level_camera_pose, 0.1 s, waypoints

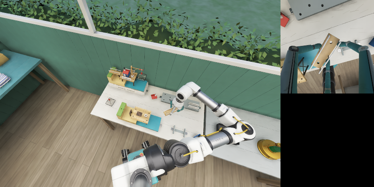R 283 916 368, 1 100 0, 40 -1 -92, 60, tips 0 -27 200, 34 22 200, -34 23 200. Base. Camera 1099, 0 86 51, 100 1 0
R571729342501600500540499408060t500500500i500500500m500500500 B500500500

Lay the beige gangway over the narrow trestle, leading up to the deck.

R545729343500600499522499403045t500505499i500497500m500497500
